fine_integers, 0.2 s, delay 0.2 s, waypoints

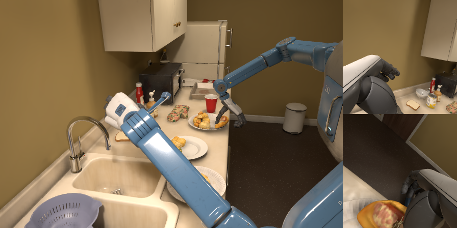R 500 -664 9, 23 1 -97, -97 -7 -23, 102, tips 22 -6 176, 33 114 149, 7 120 157, -19 111 150, -45 97 129. L 833 76 390, 3 -84 -55, -87 24 -42, 136, tips 21 15 175, 30 -148 177, 6 -149 178, -18 -150 173, -40 -147 146. Camera 506 887 759, 21 -89 -40, -97 -22 -3
49977,-66424,902,-21662,20249,-2402,10216,2185,-642,17644,3308,11437,14895,679,11971,15748,-1901,11128,14999,-4469,9696,12931,83330,7621,39006,12473,-20739,11510,13630,2132,1544,17529,2993,-14846,17698,565,-14899,17792,-1782,-14994,17260,-3987,-14703,14586

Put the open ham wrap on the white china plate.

50012,-66053,1032,-21381,20417,-2376,10133,2232,-514,17639,3309,11425,14891,688,11926,15816,-1908,11119,14977,-4467,9700,12926,83349,7577,39000,12471,-20743,11533,13630,2131,1542,17530,2995,-14843,17699,565,-14896,17792,-1783,-14994,17260,-3988,-14701,14587
